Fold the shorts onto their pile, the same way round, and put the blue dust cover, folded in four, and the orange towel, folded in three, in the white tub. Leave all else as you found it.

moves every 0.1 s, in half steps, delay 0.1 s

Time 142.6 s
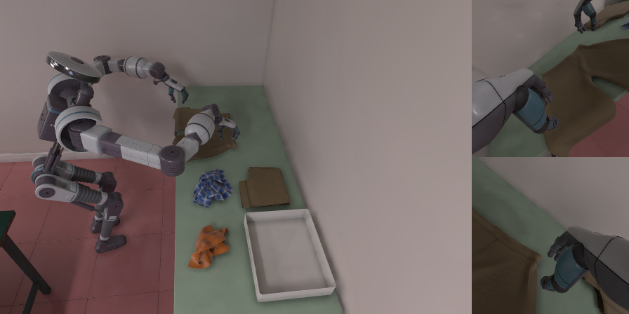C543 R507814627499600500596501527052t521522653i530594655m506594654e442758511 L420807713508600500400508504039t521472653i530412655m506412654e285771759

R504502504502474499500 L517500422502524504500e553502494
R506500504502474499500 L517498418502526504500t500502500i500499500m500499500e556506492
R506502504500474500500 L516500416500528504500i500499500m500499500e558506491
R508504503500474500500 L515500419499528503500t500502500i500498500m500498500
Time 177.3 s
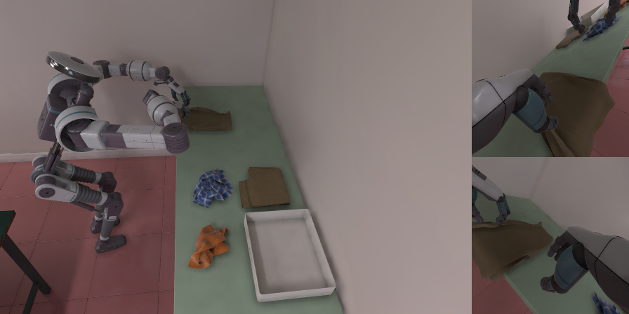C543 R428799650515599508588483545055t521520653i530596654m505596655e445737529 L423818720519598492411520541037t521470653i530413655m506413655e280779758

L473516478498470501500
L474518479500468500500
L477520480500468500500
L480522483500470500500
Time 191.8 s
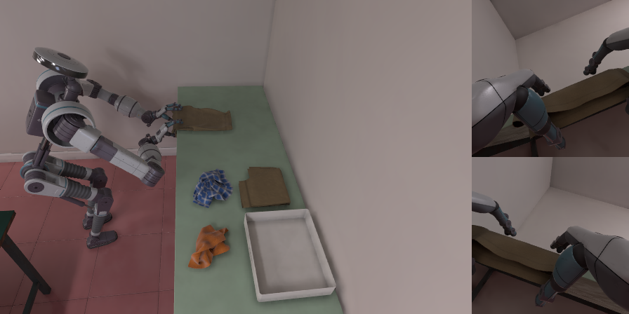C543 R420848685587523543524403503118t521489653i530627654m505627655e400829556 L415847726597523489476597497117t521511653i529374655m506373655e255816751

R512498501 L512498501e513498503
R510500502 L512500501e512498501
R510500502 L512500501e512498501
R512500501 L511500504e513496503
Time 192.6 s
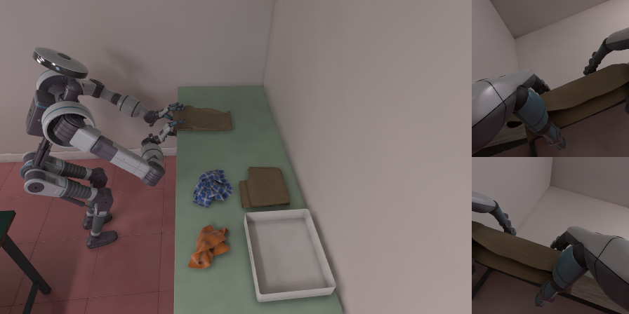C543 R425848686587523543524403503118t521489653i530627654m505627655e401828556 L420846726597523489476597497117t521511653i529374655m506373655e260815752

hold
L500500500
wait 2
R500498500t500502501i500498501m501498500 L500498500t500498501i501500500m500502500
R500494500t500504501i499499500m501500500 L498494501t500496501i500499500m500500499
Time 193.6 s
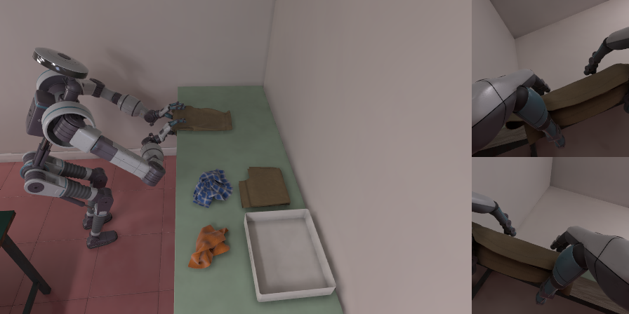C543 R425846686587523543524403503112t521492653i530625655m506625655e401828555 L420845726597523489476597497113t521508653i530375655m506374654e260814752

R496490500t500501500i500497500m500498500 L494490501500498500500i500504500m500504500
R493490499500498500500t500502500i500496500m500495500 L494490501i500504500m500504500
R493490499i500496500 L493492499t500502500i500501500m500501500
R493492499t500503500i500496500m500495500 L493492499t500498501i500504501m500502501
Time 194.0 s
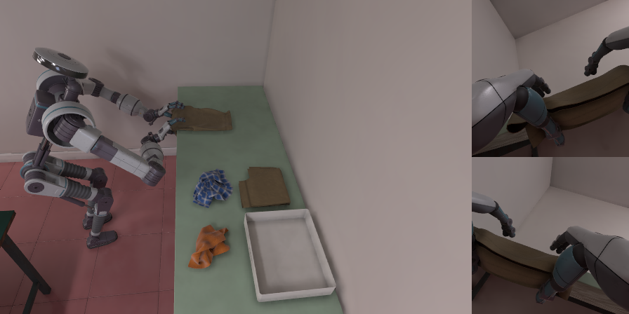C543 R424844686587523544524403503107t521494654i530621655m506622655e402827555 L419843726597524490476597497104t521505654i530381655m506381654e259813753

R491494500i500496500m500495500 L491492500t500503499i500501500m500501500
R490494498t500503500 L490492498t500498499i500503500m500503500
R490494498i500496500m500496500 L490494498t500495499i500503500m500505500
R490494498t500503500 L490494498t500492500i500503500
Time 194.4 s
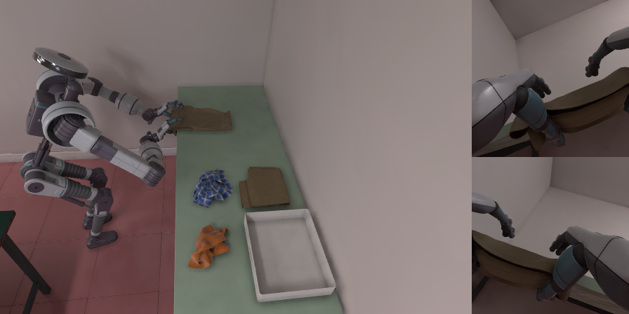C543 R422843686587523544524403503098t521497654i530616655m506616655e402827554 L417841726597523490476597497103t521507654i530384655m506383654e257812753

R490494498m500498500e502496504 L490494498t500494500i500503500
R490494498t500502500i500497500m500497500 L490496498t500494499i500503500m500503500
R491494500t500502500 L491496500t500498500i500504500m500504500
R488496499t500503500i500497500m500497500 L490496498t500502500i501500500m500501500
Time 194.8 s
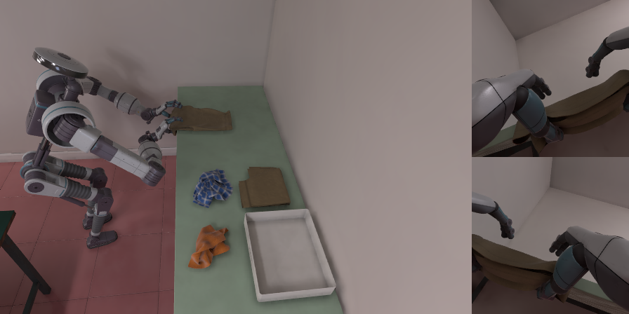C543 R420841685587523544524403503092t522500654i530612655m506613655e402827555 L415840726597523490476597497089t522497654i529388655m506387655e255811754

R488496499i500497500m500497500 L488494499t499500500i500502500m500503500
R488496499 L488496499t500497500i500502500
R488496499t500503500i500497500m500496500 L490496498i500504500m500504500
R490496498t500502500 L490496498t500497500i500504500m500503500
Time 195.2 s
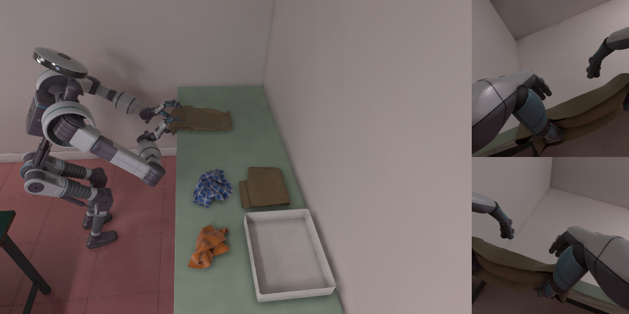C543 R418840685587523544524403503085t522503654i530609655m506609655e401827555 L413839726597523490476597497085t521496654i530390655m506391655e252810755

R490496498i500498500 L488496499t500497500
R490496498t500504500i500497500m500497500 L488496499t500497500i500504500m500503500
R490496498t500507500 L490494498t500497500
R490494498t500504500i500497500 L490494498t500497500i500504500m500504500
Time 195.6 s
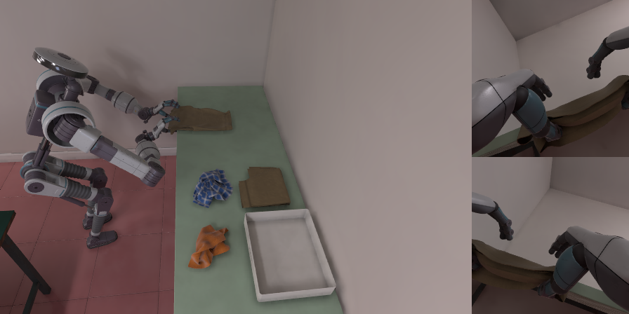C543 R416839685587523544524403503079t522506654i529606655m506606655e401828555 L410838725597523490476597497078t522493654i530395655m506394655e250809755

R490494498t500498500m500498500 L490494498t500497500
R491494500t500500499i500496500m500495500e504496504 L493494499t500497500i500504500m500505500
R493496499t500504500i500496500 L493494499t500496500
R493494499t500508500i500495500m500495500 L493496499t500494500i500504500m500505500
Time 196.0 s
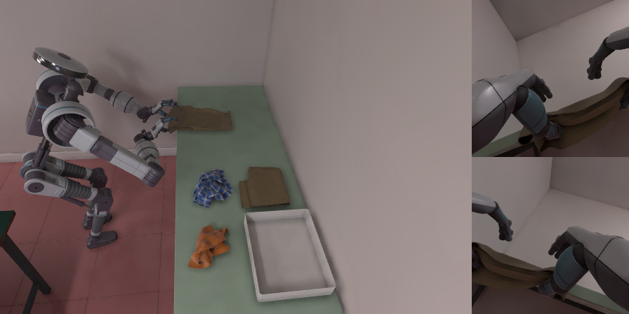C543 R414838684587523544524403503073t522508654i529602655m506602655e401828555 L408837725597523490476597497070t522489654i530399655m506399655e249808755

R495494498t500504500i501500500m500499500 L493494499t500496500i500503500
R496494500t500506499i500495499m500497499 L495494498t500496500i500505500m500504500
R496494500t500499500i500499500m500499500 L496494500t500496500
R496496500t499502500i500496500m500496500 L497496499t500496500
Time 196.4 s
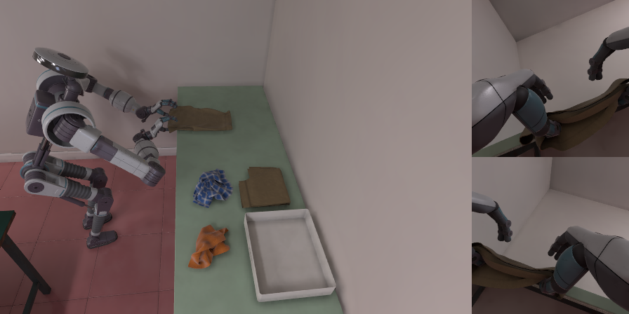C543 R412837684587523544524403503062t522515653i530598655m506598654e401828555 L407835725597523490476597497060t522484654i530404655m506404655e247807756

Rt499505500 Lt500496500
Rt500505500 L500500500t500497499i500504499m500502499
Rt500501500 Lt500499500i500500499m500500499
Rt501508499i500493499m500496499 Lt500499500i500499500
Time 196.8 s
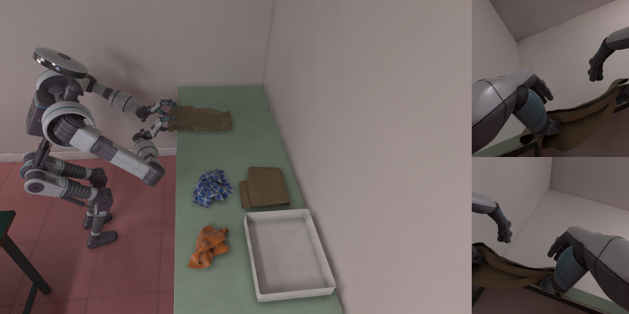C543 R412837684587523544524403503054t521519653i530595655m506594654e401828555 L407835725597523490476597497052t522479653i530408654m506406654e247806756

Rt500500499i500499500m499500500 Lm500499500
Rt500502500i500499500m499499500 Lt500498500i500501501m500501501
Rt499500500 L498502501t500498500i500501500m500500501
R500502500t500506500i500496500m500498500 Lt500492499i500505499m500502500
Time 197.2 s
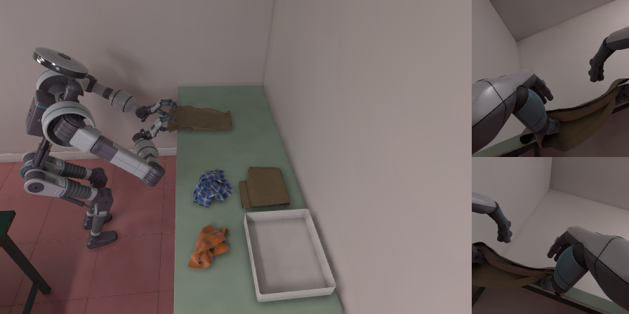C543 R412837684587523544524403503050t522521653i530592654m505593654e401828555 L407835725597523490476597497052t522478653i530407655m506406654e247806756

R497504499t500502500i500497500m500497500 L497504499t499497500i500503500m500503500
R497506499t500504500i500496500m500495500 L499504498t499496500i500504500m500505500
R497506499t500504500 L500506500t500497500i500504500m500505500
Ri500496500m500495500 L498504501t500496500i500505500m500505500
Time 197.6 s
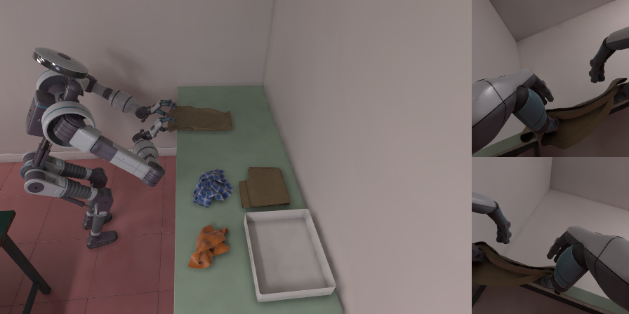C543 R411837684587523544524403503042t522526653i530588654m505588654e401828555 L406836725597523490476597497043t521473653i530411655m506410655e247807756

R498504501t500503500i500496500 L497504499t500496500i500504500m500505500
R498504501t500503500i500496500m500496500 L497504499t500496500i500504500m500505500
R497506499t500503500i500496500m500496500 L500504500t500496500i500504500m500505500
R499504498498502501500t499504500i500496500m500496500 L500504500t500496500i500504500m500505500
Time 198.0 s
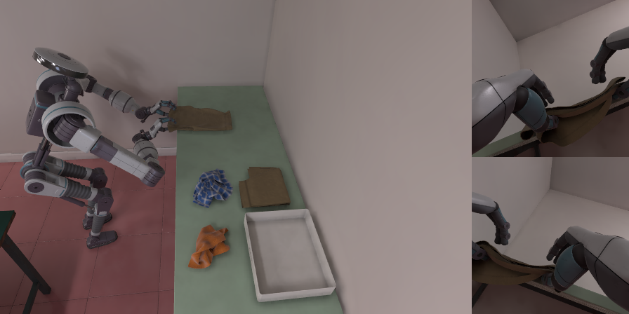C543 R411838684587523544524403503033t522530653i530583654m505583654e400829555 L406837725597523490476597497032t522469653i530417654m506416655e246807756

R499504498t499504500i500496500m500496500 L500504500t500496500i500504500m500504500
R498504501500500500500t500504500i500496500m500495500 L497504499t500496500i500505500m500505500
R498506501t500504500i500496500 L497504499t500496500
R498504501t500504500i500495500m500495500 L498504501t500495500i500505500m500504500
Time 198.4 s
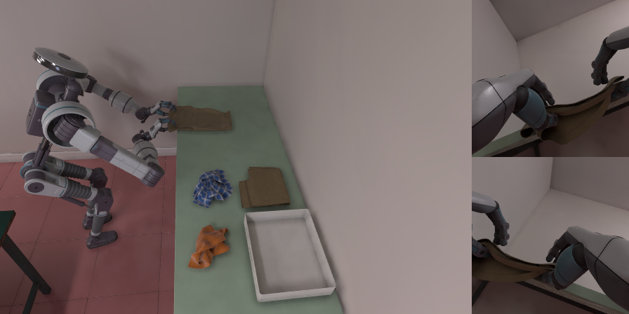C543 R411839684587523544524403503023t521534653i530578654m506578654e400830555 L405838725597523490476597497021t522464653i529422655m506422655e247807756

R497504499t500504500 L500504500498502501500t499495500m500503500
Rt500505500i500495500m500495500 L499506498t499495500i500505500m500505500
R500504500 Lt500495500
R500504500t500504500i500495500m500496500 L498504501t501495498i500504499m500502499
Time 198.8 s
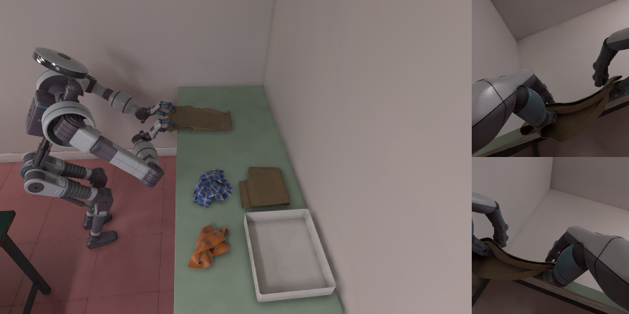C543 R410840684587523544524403503013t522539653i530572655m506572654e399830555 L405839724597524489476597497011t521458653i529428655m506427655e247807756

R497504499t500504500i500495500m500495500 L498504501t501485496i500509497m500505498
R497504499t500504500i500495500m500495500 L498506501t502478492i500514495m500508497
Rt500505500i500494500m500495500e503496505 Lt502480493i500513495m500507497
Rt500505500i500494500m500495500 Lm500506497
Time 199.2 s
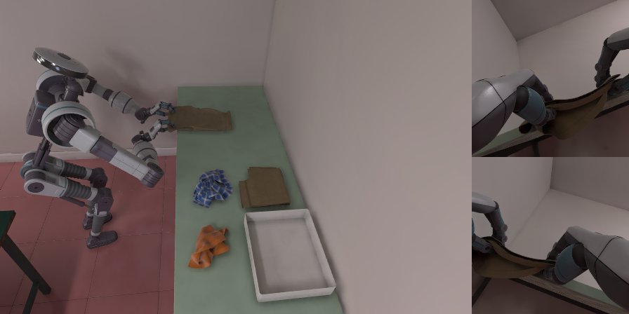C543 R410841684587523544524403503004t522543653i530567655m505567655e399831555 L405840725597524489476597497000t522451652i530432654m506431653e247808755

Rt499506500i500493499m500494500 Lt502481492i499514494m500506497
Rt500506498m501497498 Lt502480492
Rt501517495i499487496m501493497
Rt502527490i499482493m501490495
